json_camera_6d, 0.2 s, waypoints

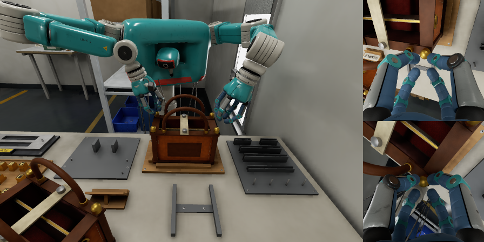R -100 -44 630, 33 80 50, -92 17 35, 19, tips 0 -16 123, 17 0 123, 0 17 124, -16 0 123. L 133 -13 538, -36 78 51, 66 -17 73, 19, tips 0 16 123, 16 0 123, 0 -16 123, -16 0 123. Base. Camera 1306, 3 -85 -53
{"right": {"position": [-0.100, -0.044, 0.630], "rotation": [-0.196, 0.577, -0.793, -0.922, 0.168, 0.349], "gripper": 0.019, "thumb": [0.000, -0.016, 0.123], "index": [0.017, 0.000, 0.123], "middle": [0.000, 0.017, 0.124], "ring": [-0.016, 0.000, 0.123]}, "left": {"position": [0.133, -0.013, 0.538], "rotation": [-0.662, -0.600, 0.449, 0.657, -0.174, 0.734], "gripper": 0.019, "thumb": [0.000, 0.016, 0.123], "index": [0.016, 0.000, 0.123], "middle": [0.000, -0.016, 0.123], "ring": [-0.016, 0.000, 0.123]}, "base": [0.000, 0.000, 0.000]}

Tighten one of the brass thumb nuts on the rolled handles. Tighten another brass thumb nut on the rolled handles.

{"right": {"position": [-0.100, -0.045, 0.630], "rotation": [-0.199, 0.577, -0.792, -0.921, 0.166, 0.352], "gripper": 0.019, "thumb": [0.000, -0.016, 0.123], "index": [0.016, 0.000, 0.122], "middle": [0.000, 0.016, 0.124], "ring": [-0.017, 0.000, 0.122]}, "left": {"position": [0.124, 0.009, 0.547], "rotation": [-0.708, -0.585, 0.396, 0.596, -0.193, 0.779], "gripper": 0.019, "thumb": [0.000, 0.017, 0.123], "index": [0.016, 0.000, 0.123], "middle": [0.000, -0.016, 0.124], "ring": [-0.017, 0.000, 0.123]}, "base": [-0.001, 0.000, 0.000]}
